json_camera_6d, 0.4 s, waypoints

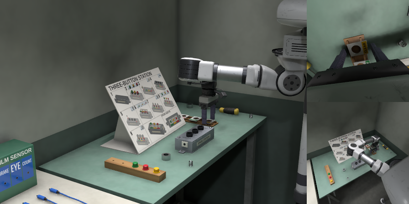R 261 82 2040, 2 96 27, -56 23 -79, 74. Camera 675, -1 -96 -28
{"arm": {"position": [0.261, 0.082, 2.040], "rotation": [0.828, 0.140, -0.542, -0.560, 0.234, -0.795], "gripper": 0.074}}

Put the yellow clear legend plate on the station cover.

{"arm": {"position": [0.261, 0.082, 2.040], "rotation": [0.828, 0.140, -0.542, -0.560, 0.235, -0.795], "gripper": 0.051}}
